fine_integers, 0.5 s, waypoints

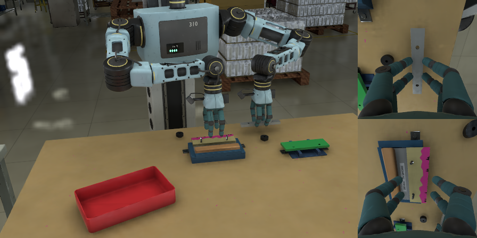R 404 -3 853, 10 -3 -99, -97 21 -10, 57, tips 18 -36 131, 19 37 131, -19 36 131, -19 -36 131. L 358 209 823, 0 0 -100, -98 22 0, 17, tips 19 17 130, 19 -16 131, -19 -16 131, -19 17 131. Base. Camera 1438 -458 1412, -87 28 -42, 32 94 -5
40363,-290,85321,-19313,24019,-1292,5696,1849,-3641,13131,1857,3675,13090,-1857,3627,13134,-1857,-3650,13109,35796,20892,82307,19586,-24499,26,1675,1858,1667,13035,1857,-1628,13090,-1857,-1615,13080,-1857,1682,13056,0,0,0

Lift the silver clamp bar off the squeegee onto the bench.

40370,-359,85266,-19320,23972,-1304,5730,1848,-3661,13132,1857,3697,13163,-1857,3662,13136,-1857,-3631,13107,35603,21593,79484,19670,-24576,46,169,1858,257,12521,1857,602,12053,-1857,606,12040,-1857,-477,12028,20,-53,2
